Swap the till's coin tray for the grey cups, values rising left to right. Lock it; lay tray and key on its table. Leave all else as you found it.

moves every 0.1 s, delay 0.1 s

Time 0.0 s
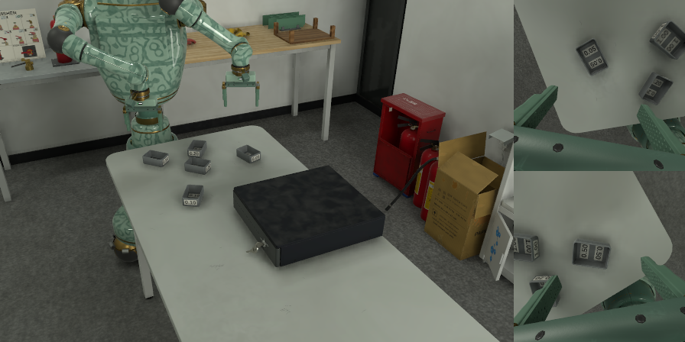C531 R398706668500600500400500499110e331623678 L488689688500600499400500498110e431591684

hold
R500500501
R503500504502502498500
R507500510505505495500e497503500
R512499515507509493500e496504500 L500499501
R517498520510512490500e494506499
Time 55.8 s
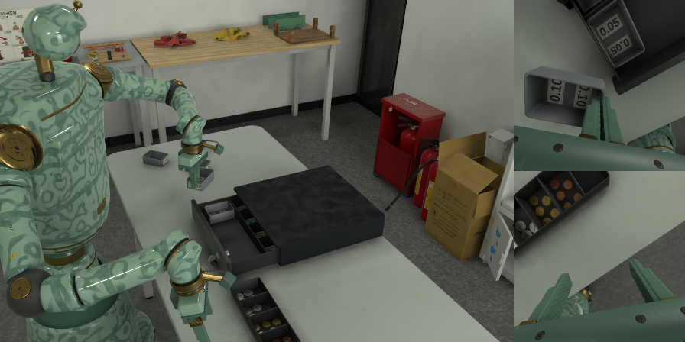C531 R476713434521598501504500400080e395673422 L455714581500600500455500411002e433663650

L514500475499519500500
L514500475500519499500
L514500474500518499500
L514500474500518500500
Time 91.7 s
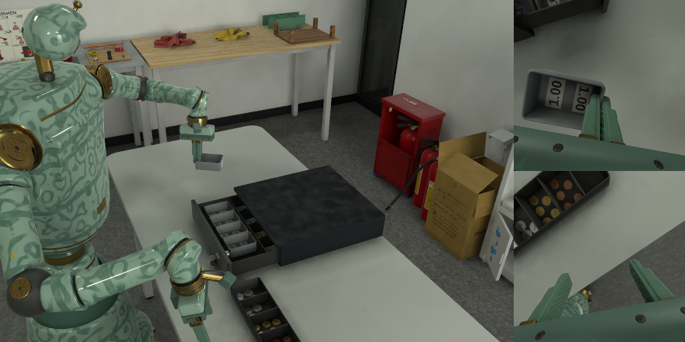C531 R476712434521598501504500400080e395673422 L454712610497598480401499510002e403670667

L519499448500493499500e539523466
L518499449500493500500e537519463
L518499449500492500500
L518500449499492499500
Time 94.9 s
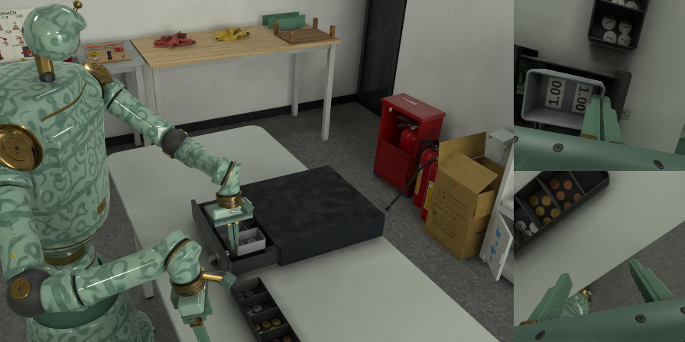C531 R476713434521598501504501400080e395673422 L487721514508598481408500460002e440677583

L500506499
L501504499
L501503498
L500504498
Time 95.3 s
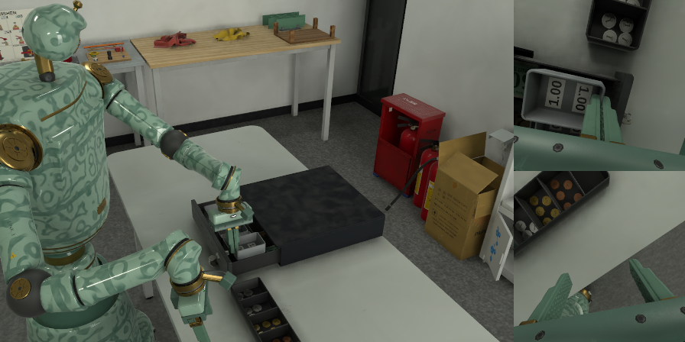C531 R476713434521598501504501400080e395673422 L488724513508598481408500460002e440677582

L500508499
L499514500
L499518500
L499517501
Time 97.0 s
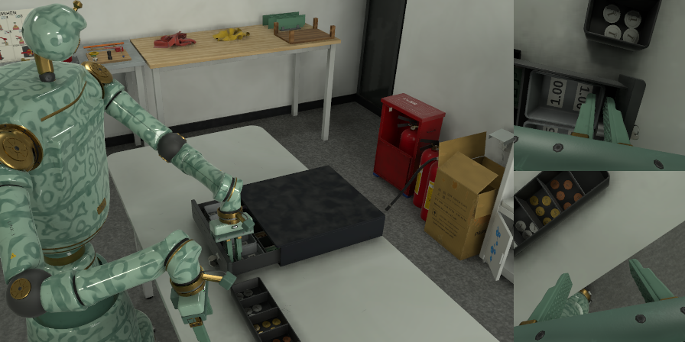C531 R476713434521598501504501400080e395673422 L488729513508598481408500460013e439678582

L496455509500500500540
L489462523501500500540
L483475537501500500533
L480487546
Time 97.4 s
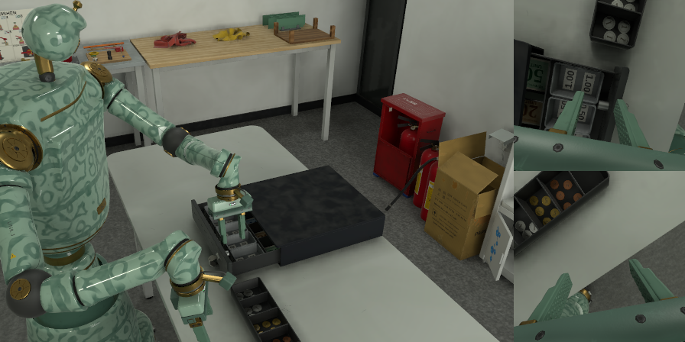C531 R476713434521598502504501400080e395673422 L485712520509598481408501460060e442678592

L478496550
L477499550
R498500505500499499460 L476499550
R496502514500498497460 L477498550
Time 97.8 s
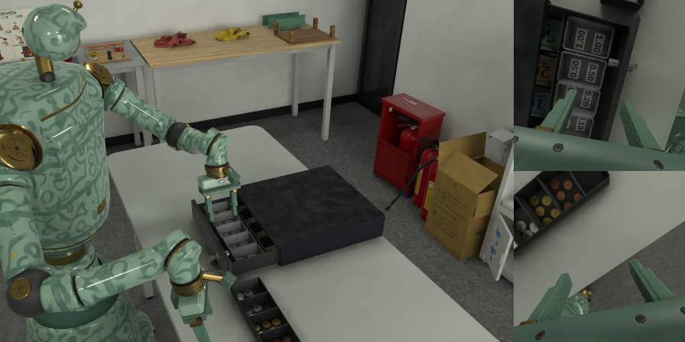C531 R476713434521598502504501400080e394674422 L476710541509598481408501460060e438682614

R492505527501497494460 L477498551e483501550
R489507540501495492479 L477498551e479500549
R487508548501494490500 L476498550e476497549
R486509551502493489500 L476498550e473493548
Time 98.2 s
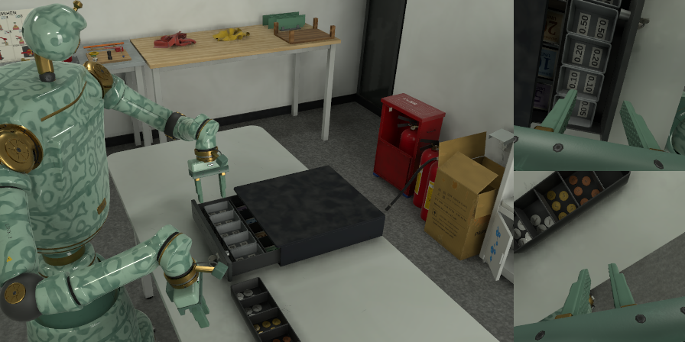C531 R473715448530595504510501401026e388679423 L467709562509598481408501460060e430682636

R486509551502493490500 L477499550e470491547
R486509550502494490500 L478499550e467488546
R488508544502495491500 L481499543e469487539
R491505533501496493500 L485498532e475488528
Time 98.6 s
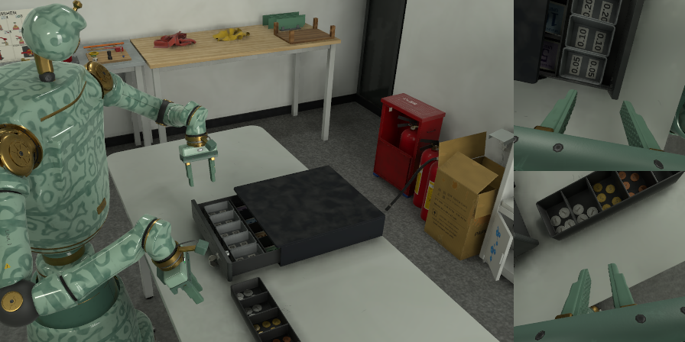C531 R467719469544589509519501402026e382687428 L458709584509598481408501460060e416677655

R495503519500497496500 L490499519
R498502508 L496500508
hold
L500500501
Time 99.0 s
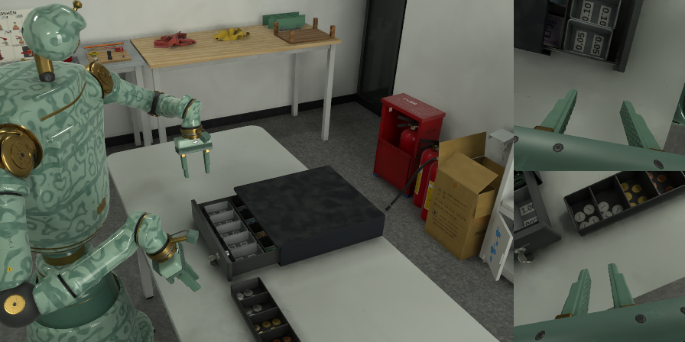C531 R465720477549587511523500403026e381690430 L455708590508598481408500461060e412675659

hold
B498502503
B492509512
B483517523
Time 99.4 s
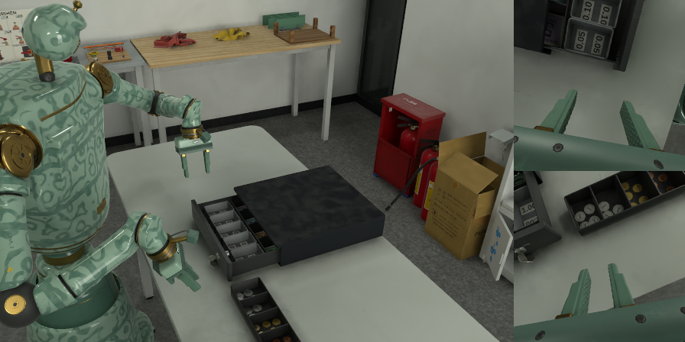C531 R466721478548587512523500403026e381690432 L454709592508598482408500460060e409675662

R498497503500500499500 B476524532
B472527537
B472527537
B475524533
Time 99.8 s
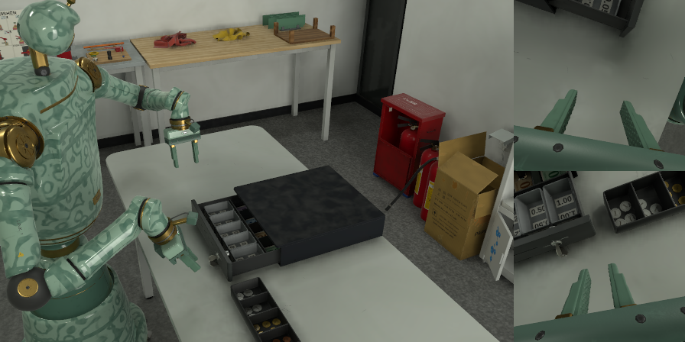C531 R462720501548586516533500406026e382690448 L439709613510598482413500451060e387675679

B482518524
B491509512
hold
hold
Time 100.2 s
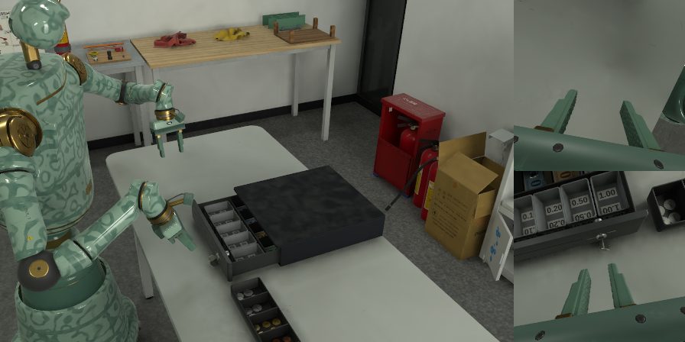C531 R458720515547586519538500408026e383690455 L429708626511598483416500446060e376675686

hold
hold
hold
hold
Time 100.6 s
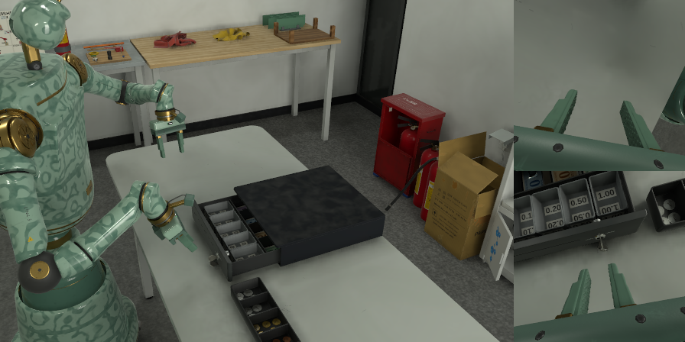C531 R459720514546586519538500408026e383690454 L429708625511598483416500446060e376675686

R509506501
R518513503500499500500
R524521504
R526525504
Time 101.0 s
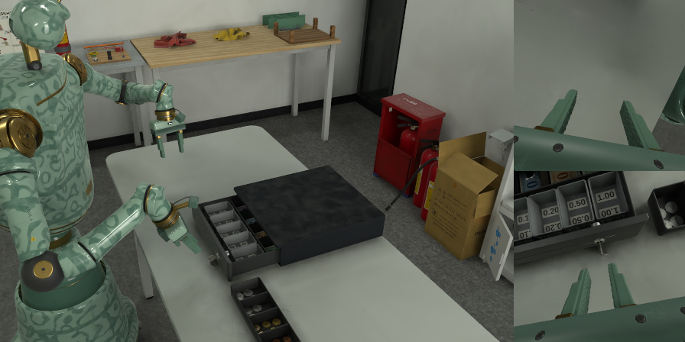C531 R464724515546587520539500408026e385691458 L429709625511598483416500446060e376675686

R520523505
R513518505
R506510503
hold
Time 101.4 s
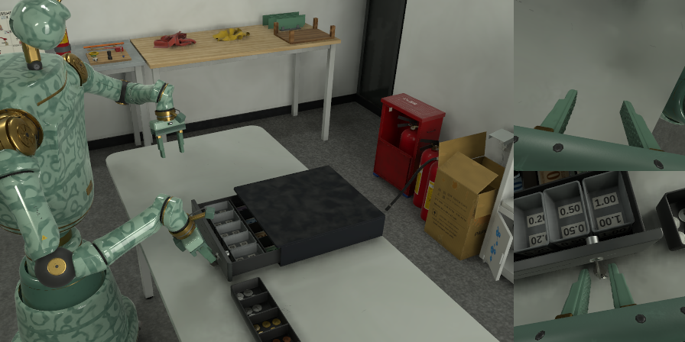C531 R472733517546587520539500408026e388694463 L430709625511598483416500446060e376675686

hold
R499500499500500500474
hold
hold
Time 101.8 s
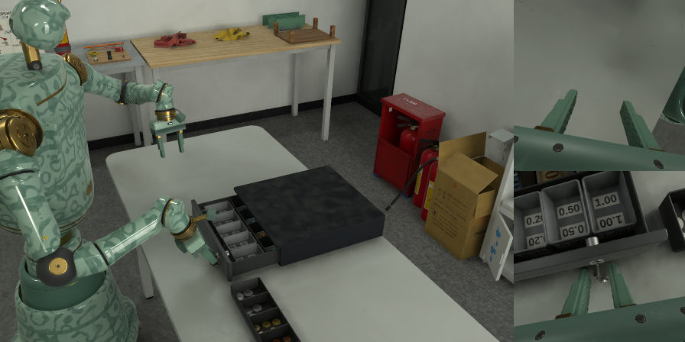C531 R472734517546587520539500408004e388694463 L430708625511598483416500446060e376675686

hold
hold
hold
hold
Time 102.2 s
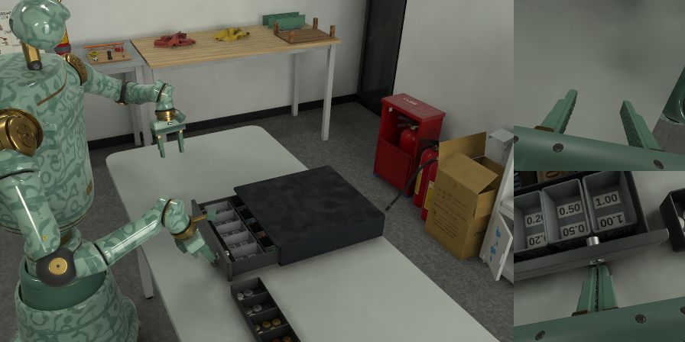C531 R471734517546587520539500408001e388694463 L429709625511598483416500446060e376675686

hold
hold
R507499503
R515500506
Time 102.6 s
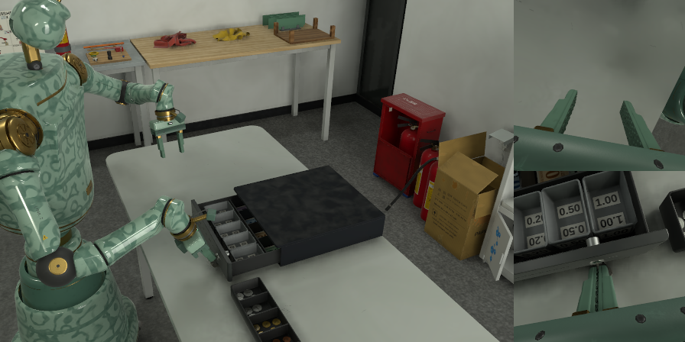C531 R472734517546587520539500408001e389694464 L429708625511598483416500446060e376675686

R527500512
R537500515
R543499518
R543499517
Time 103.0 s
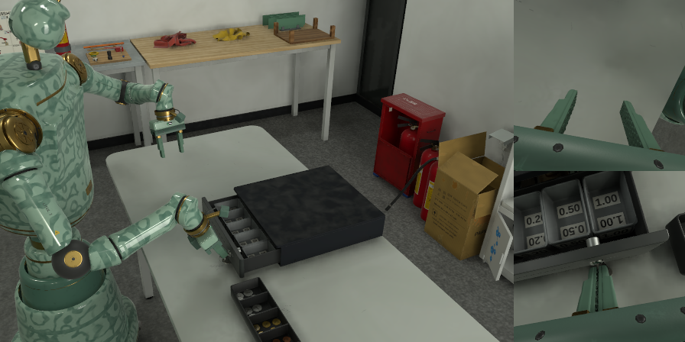C531 R484734523545587520539500408001e401693475 L429708625511598483416500446060e376675686

R539499515
R534499513
R526499509
R519499506
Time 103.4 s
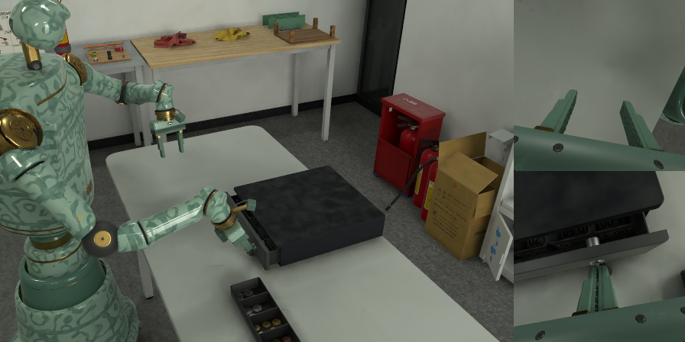C531 R500734530545587520540501408001e412688486 L429708625511598483416500446060e376675686

R514499504
R513499503
R511499502
R509499501
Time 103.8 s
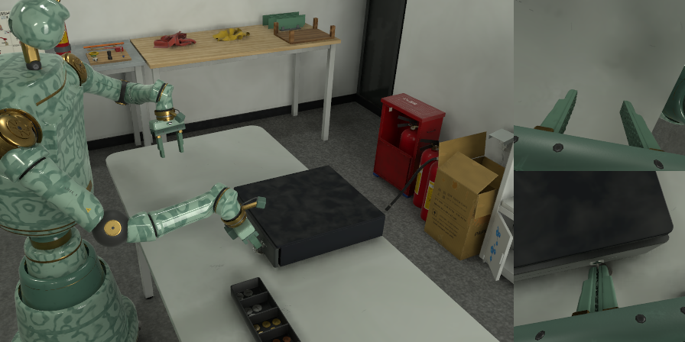C531 R505734532544587520540501408001e415685490 L429708625511598483416500446060e376675686

R507499500
hold
R503499498
R499499497
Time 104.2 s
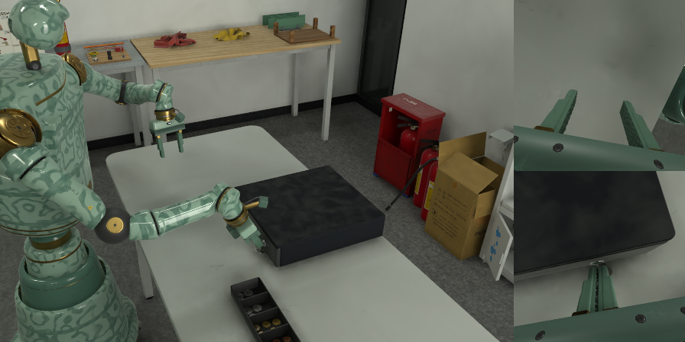C531 R505734532544588520540501408001e415685490 L429708625511598483416500446060e376675686

R499499497
hold
hold
R502499500
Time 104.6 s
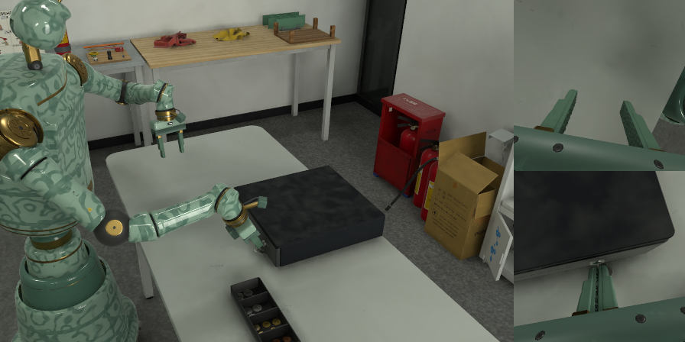C531 R505734532545587520540501408001e414686490 L430709625511598483416500446060e376675686

R503499501
R504499501497500498500
R503499501493500496500
R503499501489500494500
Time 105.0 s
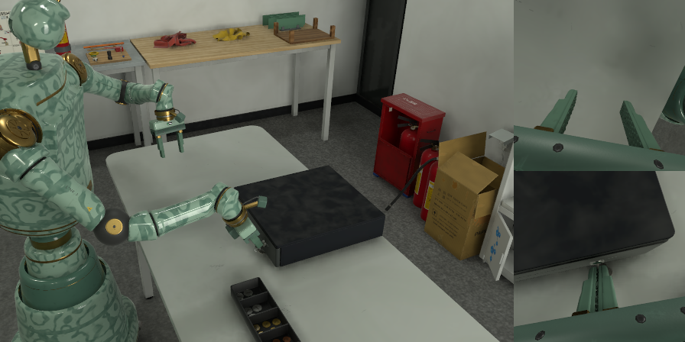C531 R505734532546587517540497408001e415686491 L429708625511598483416500446060e376675686

R503499501486500492500
R502499501484500491500
R502499501483500491500
R502499501483500492500
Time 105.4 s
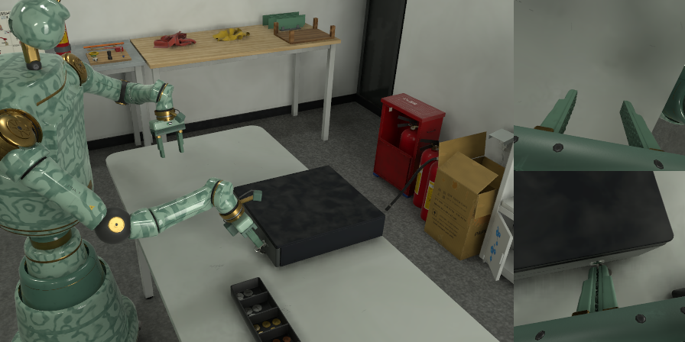C531 R505734532555584497538473412001e414687494 L429708625511598483416500446060e376675686

R501499501484500492500
R501499501484499491500
R501499500484499491500
R500499500484499492500
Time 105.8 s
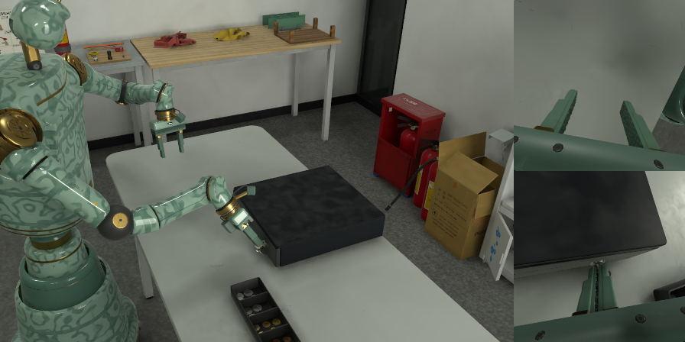C531 R505734532564574477533447422001e414688500 L429708625511598483416500446060e376675686

R500499500483500492500
R500500501483500492500
R500500501483499493500
R500500500484499493500
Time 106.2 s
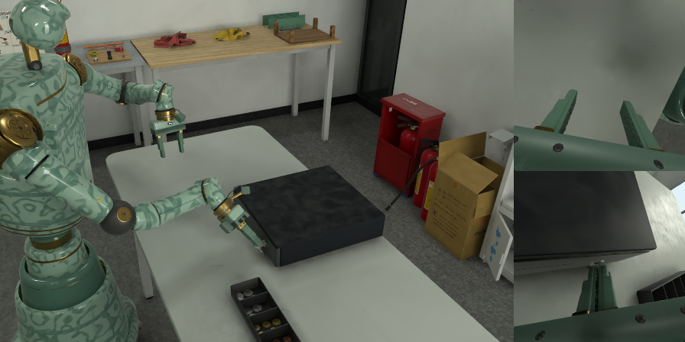C531 R505734532571558460526425439001e413688507 L429708625511598483416500446060e376675686

R500500500485499493500
R500500500488500495500
R500500500491500497500
hold
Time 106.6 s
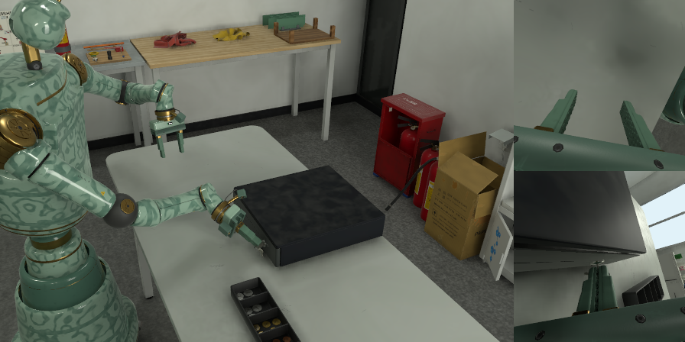C531 R505734532576541449518412456001e413688513 L429708625511598483416500446060e376675686

hold
hold
R500500500500499500531
hold
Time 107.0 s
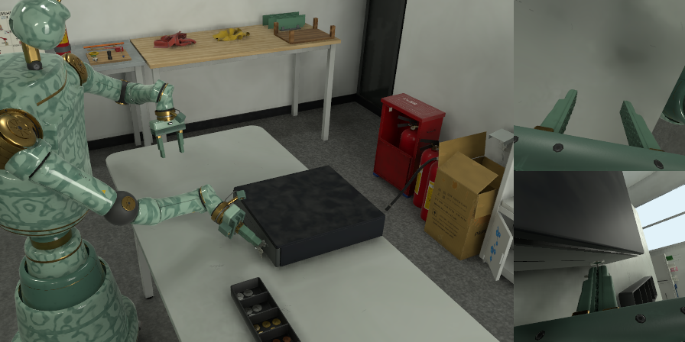C531 R505734532576540449518411458003e413688513 L430708625511598483416500446060e376675686

hold
hold
R499500500502500500500
R499500500505500502500
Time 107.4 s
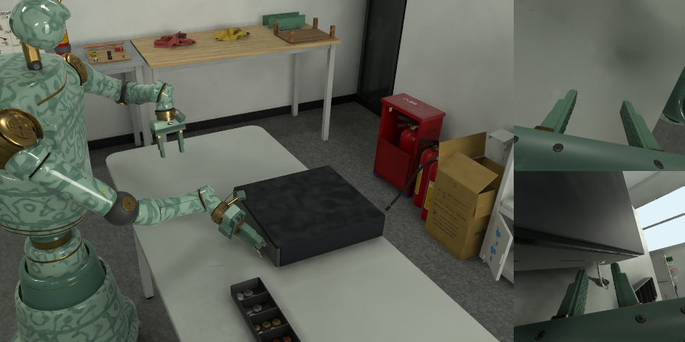C531 R505734532576540449518411458032e413688513 L430709625511598483416500446060e376675686

R500500500509500504500e503499488
R500500499513500506500
R500500499515500507500
R500500499516500507500
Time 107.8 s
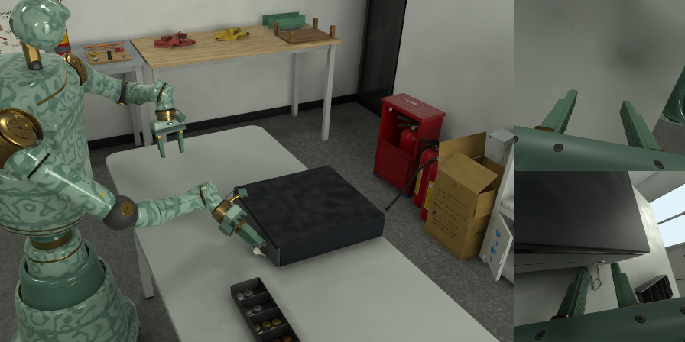C531 R505734532572554458525422443032e414688506 L430709625511598483416500446060e376675686

R500500499517500507500
R500500499517500507500
R500500499516500507500
R500500500517500507500
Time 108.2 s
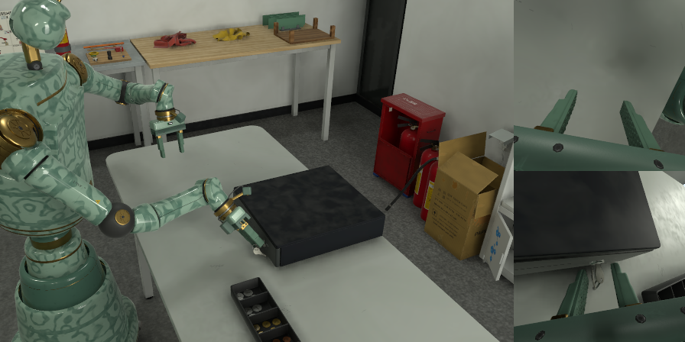C531 R505734532566570473532442425032e413688500 L430709625511598483416500446060e376675686

R499500500517500507500
R499501500517500508500
R500501500516500508500
R500500500516500507500
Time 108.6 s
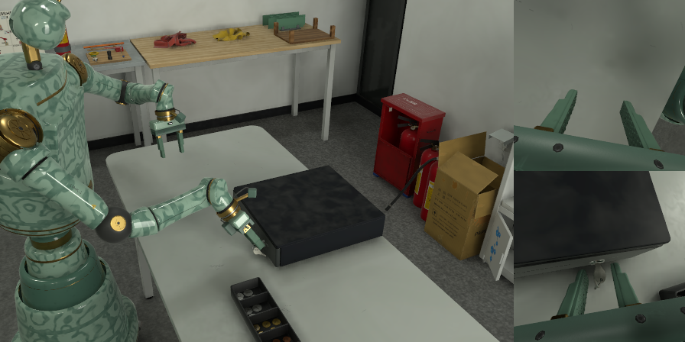C531 R505735532557582492537466414032e413688495 L430709625511598483416500446060e376675686

R500500500517500507500e502496487
R499501500517500507500
R499500500517500507500
R499500501517500507500
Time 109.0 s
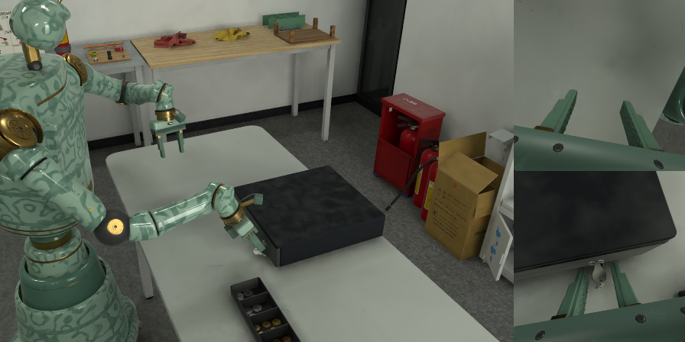C531 R505735532549586514539493408032e414687490 L430709625511598483416500446060e376675686

R500500501516500507500
R500500500516500508500
R499500500517499508500
R499500501517500507500
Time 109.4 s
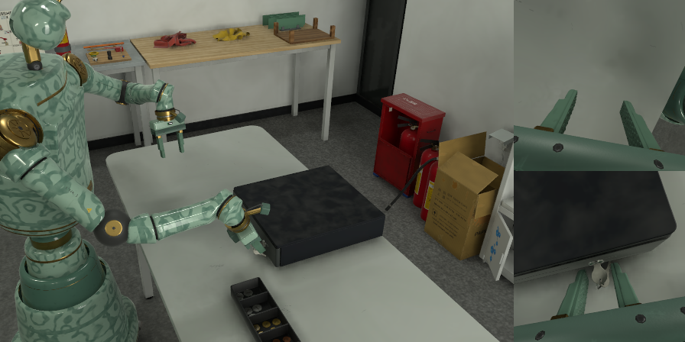C531 R505735532539585536538520410032e415685489 L430709625511598483416500446060e376675686

R499500501517500507500
R499500501516500507500
R499500500514500506500
R500499501510500504500
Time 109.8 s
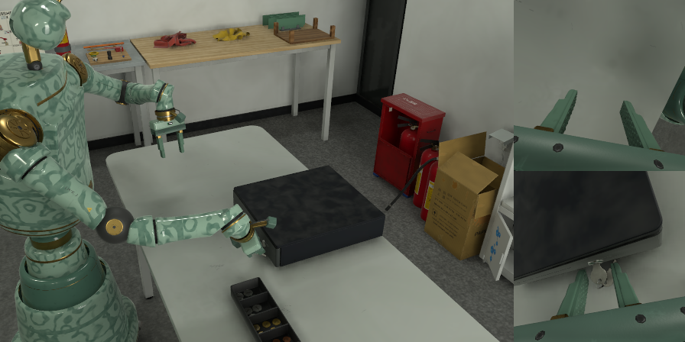C531 R505736533531578555535545418032e417683490 L430709625511598483416500446060e376675686

R500499501506500502500
R499500500503500501500
hold
hold
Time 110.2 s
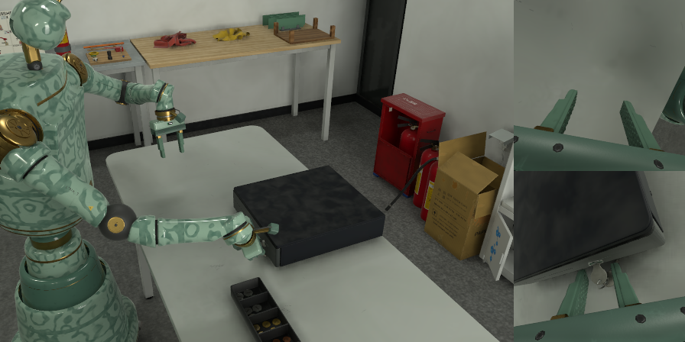C531 R505736533529575560534550421032e418682491 L430709625511598483416500446060e376675686

R500499500499500500482
hold
hold
hold
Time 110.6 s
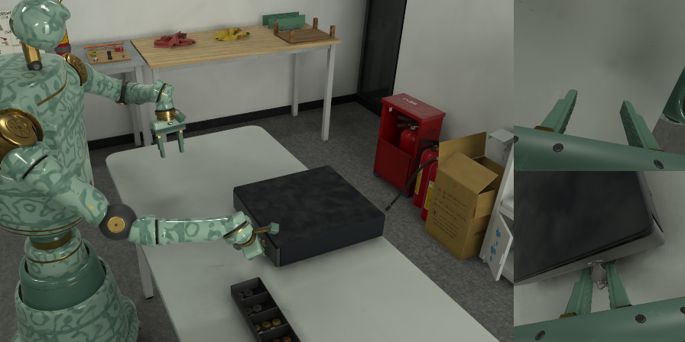C531 R505736533529575559534550420020e418682491 L430709625511598483416500446060e376675686

R499500500499500499500
R500500500496500498494
R500500499492500496500
R500500499488500495500
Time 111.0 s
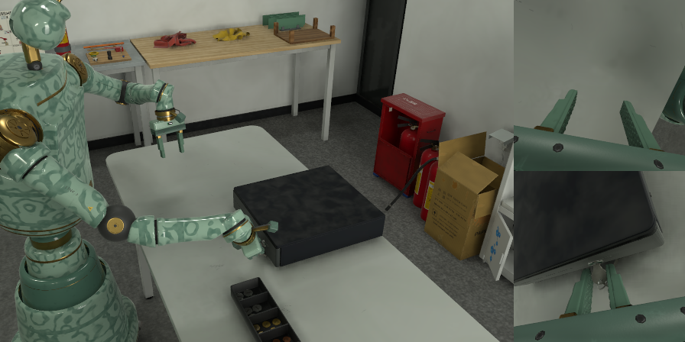C531 R505736533532578554535543417020e417683490 L429708625511598483416500446060e376675686

R500500499485499494500
R500500499484499493500
R500500499484499493500
R499500499484499493500
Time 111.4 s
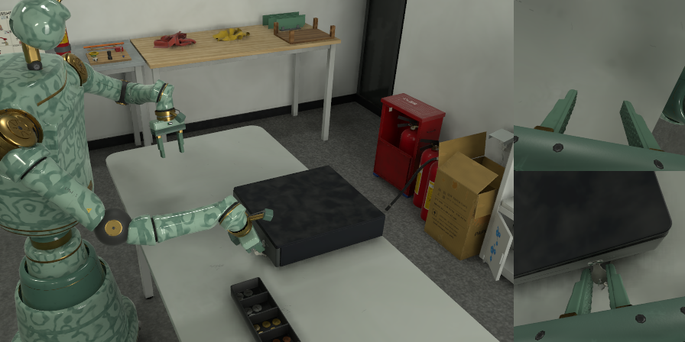C531 R505736532540585534538519409020e415685489 L429709625511598483416500446060e376675686

R499500499485499493500
R499500500485499493500
R500500500487499494500
R500500500490499496500
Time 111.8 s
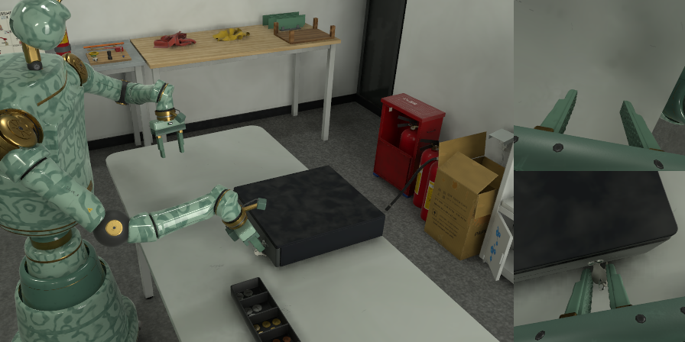C531 R505736532548586515539494408020e414686490 L430709625511598483416500446060e376675686

R499500500494500498500
hold
hold
R499500500500499500500
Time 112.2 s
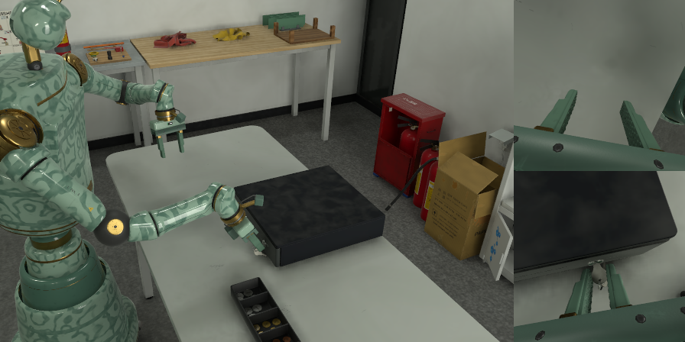C531 R505736532550586510538488408020e414687491 L430709625511598483416500446060e376675686

hold
hold
hold
hold
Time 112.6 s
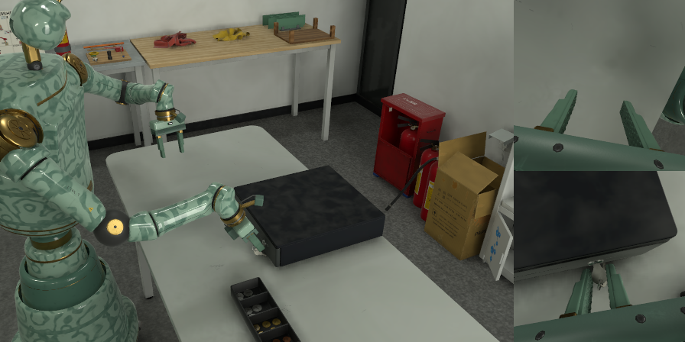C531 R505736532550586510539488409020e414687491 L430709625511598483416500446060e376675686

hold
hold
hold
hold
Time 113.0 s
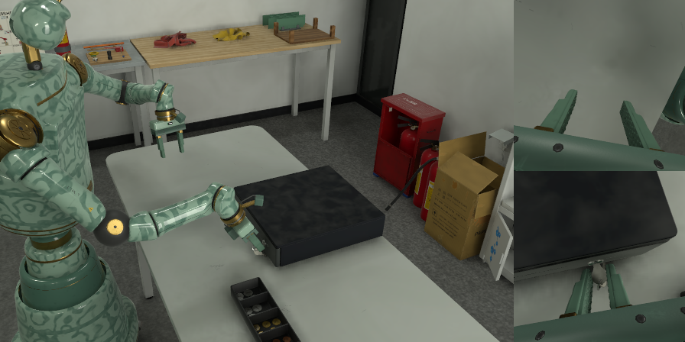C531 R505736532550586510539488409020e414687491 L430709625511598483416500446060e376675686

hold
hold
hold
R499500501506500503500
R498500501511500505500
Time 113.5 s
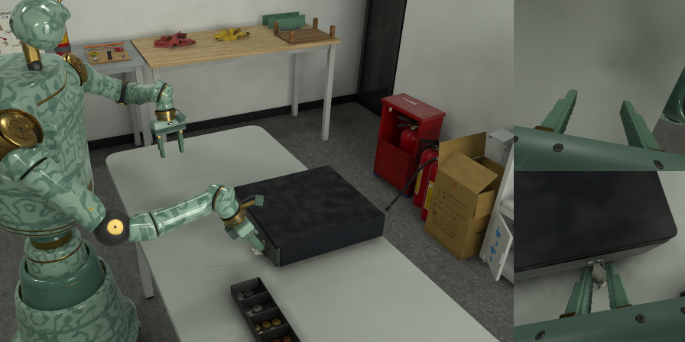C531 R505736532549586513539492408020e414687491 L430709625511598483416500446060e376675686

R496500499509500504500
R493500497
R489500496
R488500495
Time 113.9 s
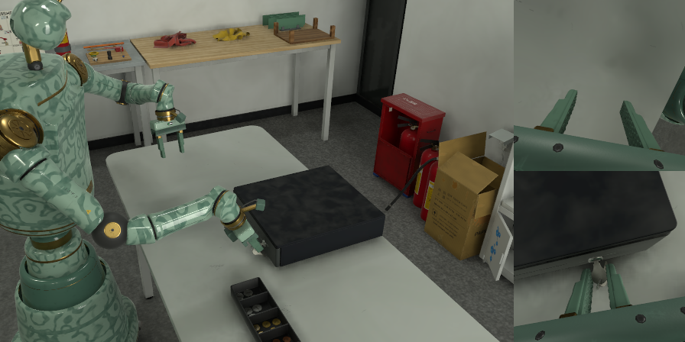C531 R503736531546586520539500408020e412688488 L430709625511598483416500446060e376675686

R492499497
hold
R499499500
hold
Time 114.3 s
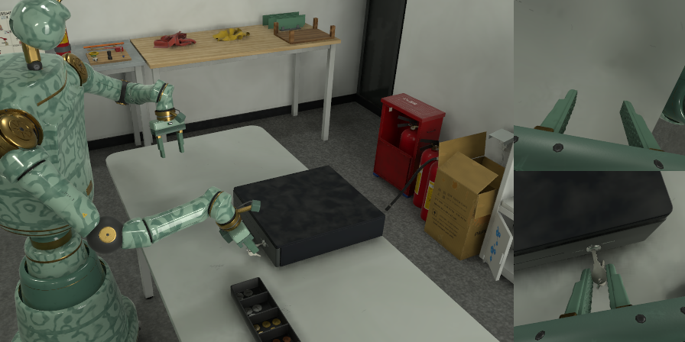C531 R501736530546587520539500408020e411689486 L430709625511598483416500446060e376675686

R499499499
R492499496
R483500493
R473500489
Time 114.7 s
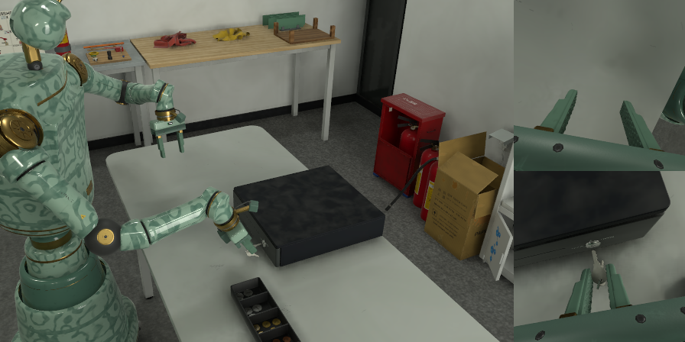C531 R497736529546587520539500408020e408690483 L430709625511598483416500446060e376675686

R467500486500500501500e478507473
R471502487498499505500
R480505491496499510500
R492506497494500514500
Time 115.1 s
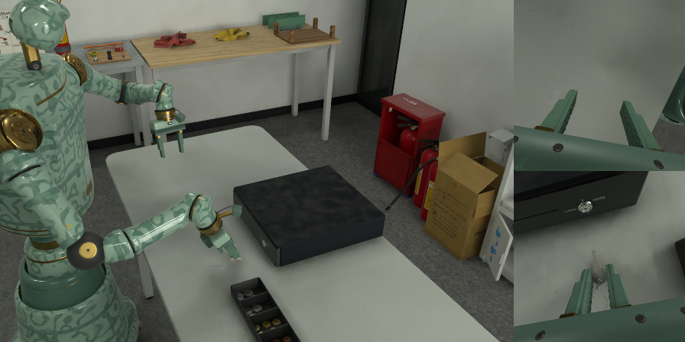C531 R485737524540590517540500408020e402692475 L429708625511598483416500446060e376675686

R501506501493501515500
R505506503494500514500
R506507503495500511500
R507507503497500506500
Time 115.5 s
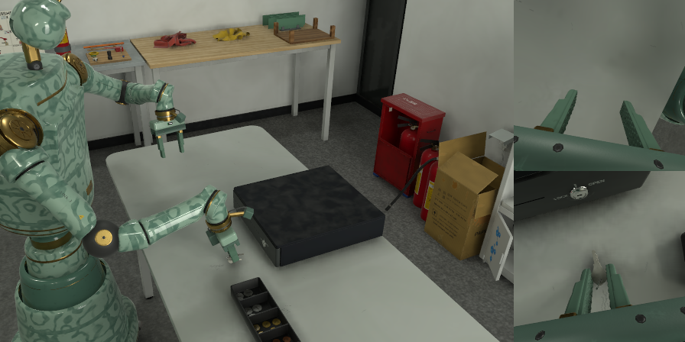C531 R487740524521597509539500408020e412687485 L430709625511598483416500446060e376675686

R508507503
R505504502
hold
hold
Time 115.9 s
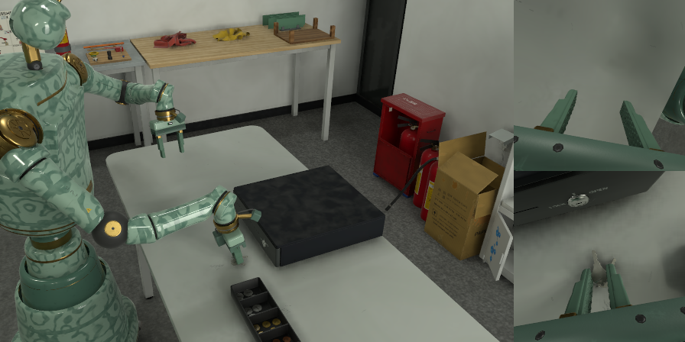C531 R489742525519598508539500408020e414686488 L430709625511598483416500446060e376675686

hold
hold
R500500500500500500524
hold
